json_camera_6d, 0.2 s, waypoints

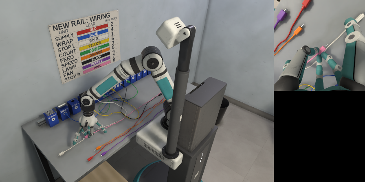R -291 260 1228, -11 87 47, -61 -44 66, 9, tips 0 -13 147, 98 -32 140, 7 10 147, -7 10 147, -98 -32 141. Base. Camera 969, 1 -82 -57
{"arm": {"position": [-0.291, 0.260, 1.228], "rotation": [-0.787, 0.214, -0.579, -0.607, -0.435, 0.665], "gripper": 0.009, "thumb": [0.000, -0.013, 0.147], "index": [0.098, -0.032, 0.140], "middle": [0.007, 0.010, 0.147], "ring": [-0.007, 0.010, 0.147], "little": [-0.098, -0.032, 0.141]}, "base": [0.000, 0.000, 0.000]}

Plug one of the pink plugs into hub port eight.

{"arm": {"position": [-0.291, 0.259, 1.229], "rotation": [-0.787, 0.214, -0.579, -0.607, -0.435, 0.665], "gripper": 0.000, "thumb": [0.000, -0.006, 0.143], "index": [0.092, -0.030, 0.144], "middle": [0.003, 0.004, 0.143], "ring": [-0.003, 0.004, 0.143], "little": [-0.091, -0.030, 0.144]}, "base": [0.000, 0.000, 0.000]}
